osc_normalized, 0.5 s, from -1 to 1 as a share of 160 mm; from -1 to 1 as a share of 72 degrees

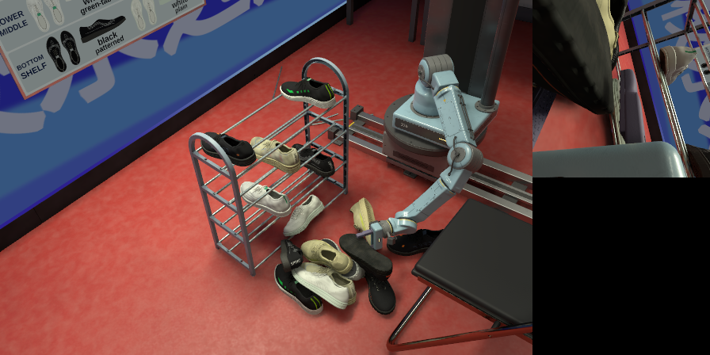R 683 68 142, 85 -52 2, -9 -11 99, 67. Base. Camera 1731 731 1593, -50 -54 -67, -66 74 -10

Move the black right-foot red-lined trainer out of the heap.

[0.119, -0.062, -0.045, 0.000, -0.001, 0.005, -0.14, 0.000, 0.000, 0.000]
